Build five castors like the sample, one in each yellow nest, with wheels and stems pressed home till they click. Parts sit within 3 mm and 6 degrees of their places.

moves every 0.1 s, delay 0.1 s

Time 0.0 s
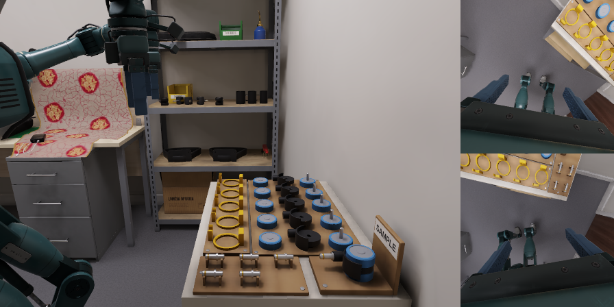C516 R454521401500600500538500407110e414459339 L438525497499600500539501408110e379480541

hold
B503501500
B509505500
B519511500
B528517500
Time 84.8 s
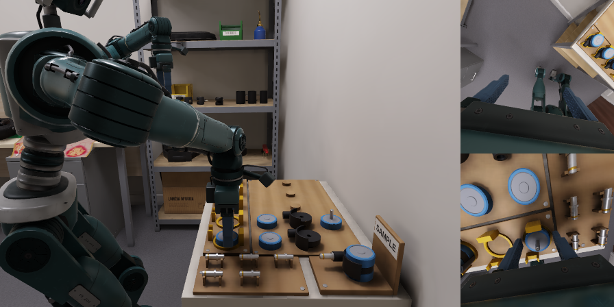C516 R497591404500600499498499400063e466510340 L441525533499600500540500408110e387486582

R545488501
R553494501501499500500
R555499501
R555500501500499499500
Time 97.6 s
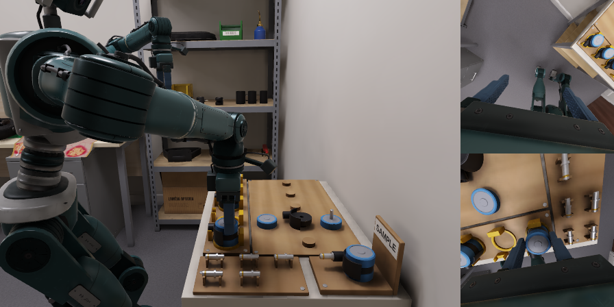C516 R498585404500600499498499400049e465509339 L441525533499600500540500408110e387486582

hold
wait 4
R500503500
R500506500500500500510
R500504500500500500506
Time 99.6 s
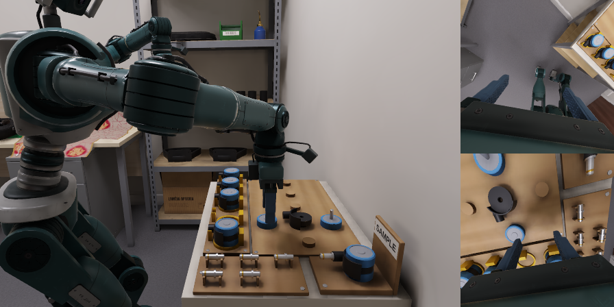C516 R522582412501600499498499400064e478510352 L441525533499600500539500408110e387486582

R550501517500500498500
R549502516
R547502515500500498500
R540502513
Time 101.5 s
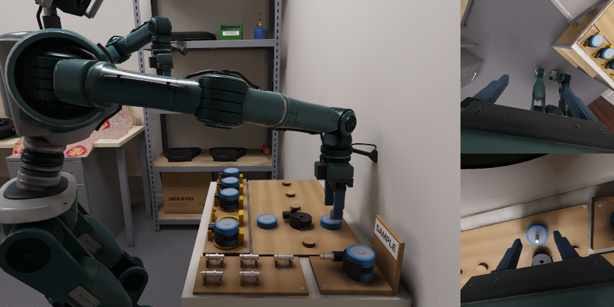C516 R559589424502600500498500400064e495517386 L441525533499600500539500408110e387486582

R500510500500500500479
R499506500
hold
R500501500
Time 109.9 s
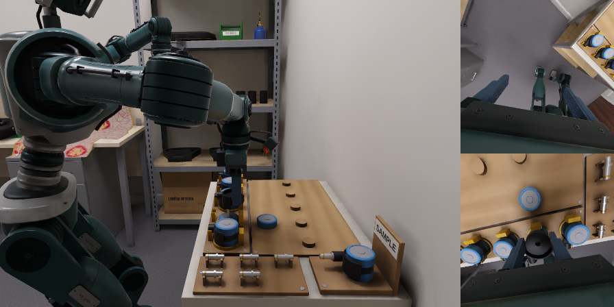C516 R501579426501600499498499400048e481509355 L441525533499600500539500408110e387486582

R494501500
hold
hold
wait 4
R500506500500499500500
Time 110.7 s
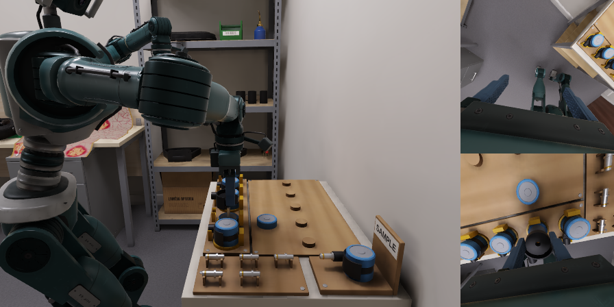C516 R499579426501600499498499400048e481509354 L441525533499600500539500408110e387486582

R500513500
R500518500500499500500
R500520500
R500518500
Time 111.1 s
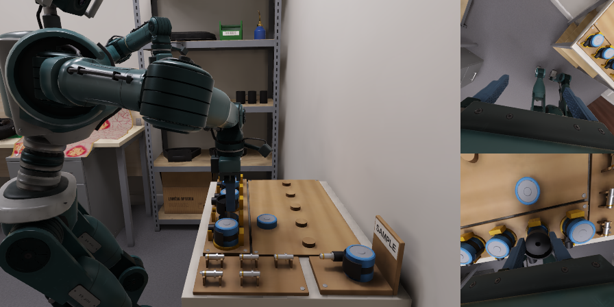C516 R498585426501600499499499400048e481512356 L441525533499600500539500408110e387486582

R500513500
R500506500
hold
hold
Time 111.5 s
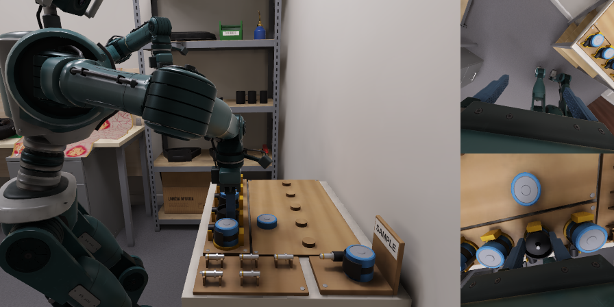C516 R499590427501600499499499400048e482513356 L441525533499600500539500408110e387486582

R500501500500500500510
R500501500500500500506
hold
hold
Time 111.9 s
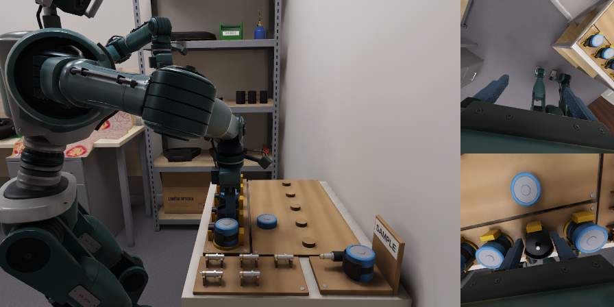C516 R499590427501600499499499400056e482513356 L441525533499600500539500408110e387486582

R500497500500500500510
R501492500
R509489500
R522490500
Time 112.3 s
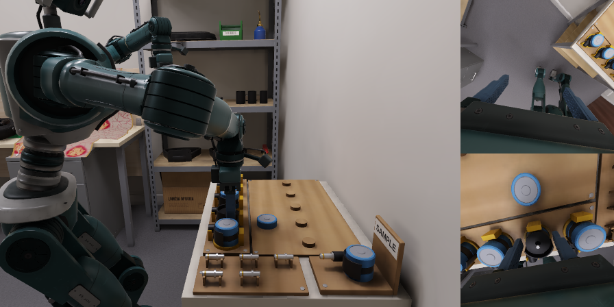C516 R499588426501600499499499400064e481513356 L441525533499600500539500408110e387486582

R532495500
R538503500500501500500
R537508500
R531508500e507499511
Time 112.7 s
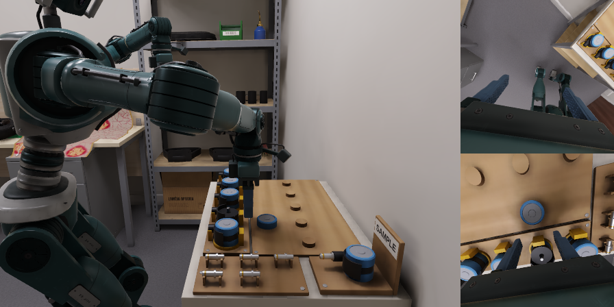C516 R513587426500600499498499400064e484512360 L441525533499600500539500408110e387486582

R523505500
R515503500
R508502500
hold
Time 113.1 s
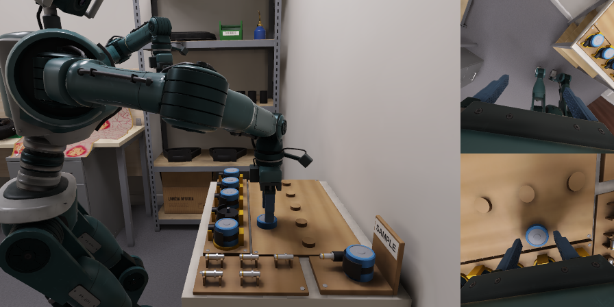C516 R521589426500600499498499400064e486512362 L441525533499600500539500408110e387486582

hold
hold
hold
hold
R500506500
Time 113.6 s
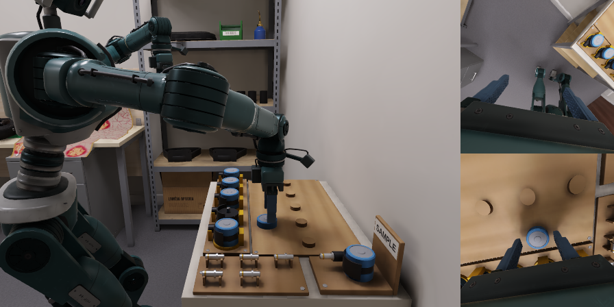C516 R522589426501600499498499400064e486512363 L441525533499600500539500408110e387486582

R500511500
R499511501
R500508500500501500473
R500505500
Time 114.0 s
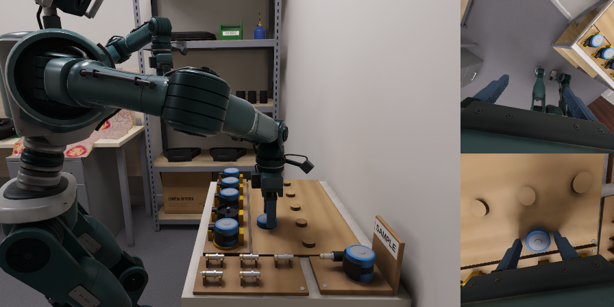C516 R522593426500600499498499400064e486514363 L441525533499600500539500408110e387486582

R500503500
hold
hold
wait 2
R500495500
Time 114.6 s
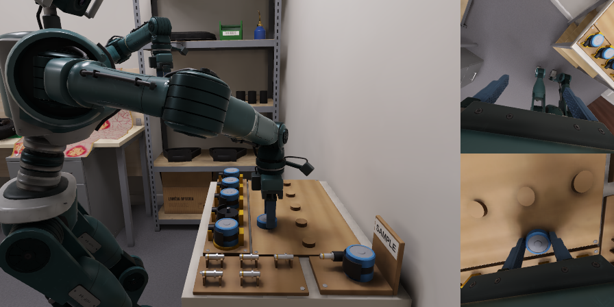C516 R522594426500600499498499400049e486514364 L441525533499600500539500408110e387486582

R499486500
R494473501
R487466500
R471474500
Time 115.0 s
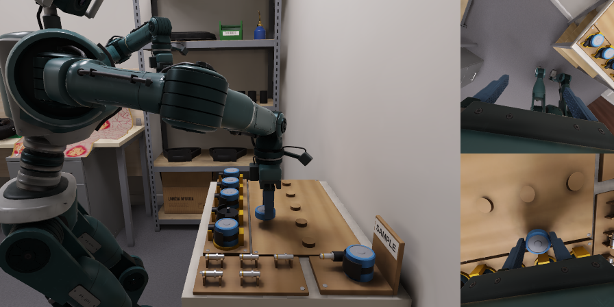C516 R519584426501600499498499400049e485511361 L441525533499600500539500408110e387486582

R458487500
R458495500
R465498499
R476500500
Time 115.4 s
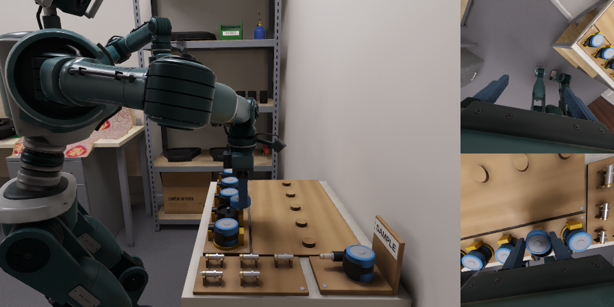C516 R504580426501600499498499400049e482510356 L441525533499600500539500408110e387486582

R486501500
R493501500
hold
hold
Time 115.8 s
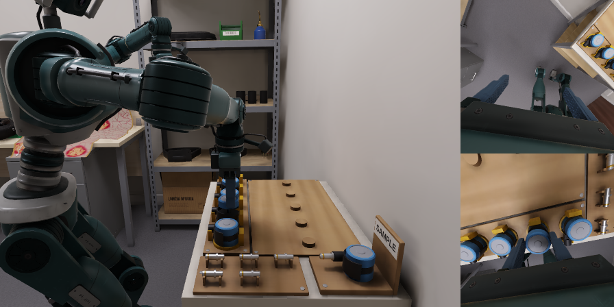C516 R499580426501600499497499400049e481510355 L441525533499600500539500408110e387486582

hold
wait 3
R500505500
R499510500
R499512500
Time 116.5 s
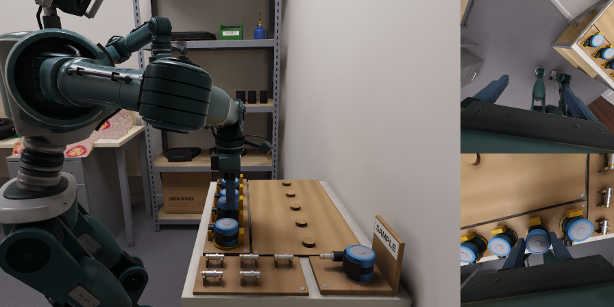C516 R499582427501600499498499400049e481510355 L441525533499600500539500408110e387486582

R500510500
R500506500
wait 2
R500506499
R500511499
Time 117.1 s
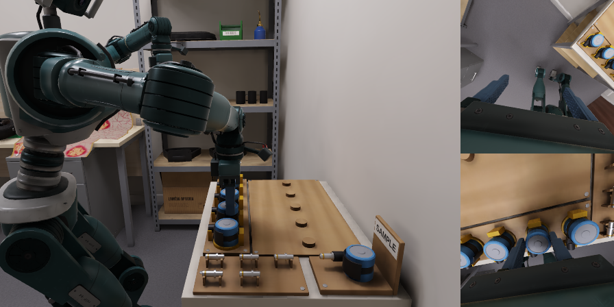C516 R498585427501600499498499400049e481512355 L441525533499600500539500408110e387486582

R500514499e502500503
R500516499e502501503
hold
hold
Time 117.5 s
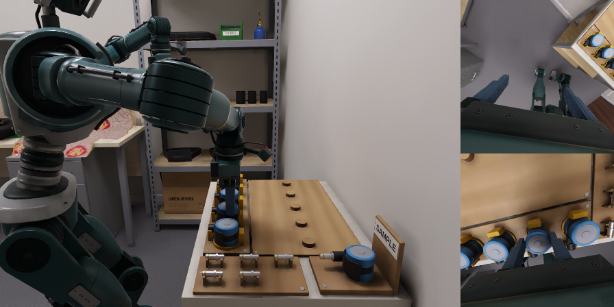C516 R499585427501600499498499400049e481511356 L440525533499600500539500408110e387486582

R500508499
R500502499
R500498499
R500495500
